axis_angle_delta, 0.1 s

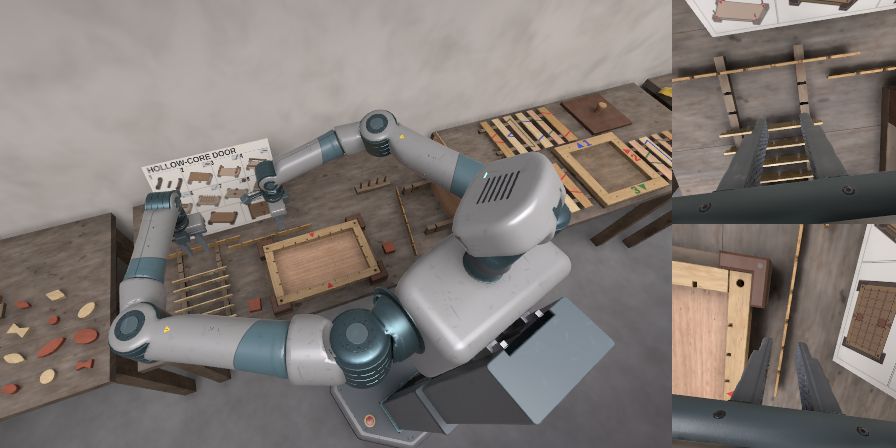R 621 154 911, 0 0 -100, 97 -26 0, 30. L 659 436 942, 0 0 -100, -25 -97 0, 40. Base. Camera 15 349 1904, 42 -31 -85, -57 -82 2

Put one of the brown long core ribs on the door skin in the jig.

right position: 0.1 0.0 -1.7; rotation: 0.14 -0.95 -0.27 0.1
left position: 0.0 0.0 0.0
base: 0.0 0.0 0.0
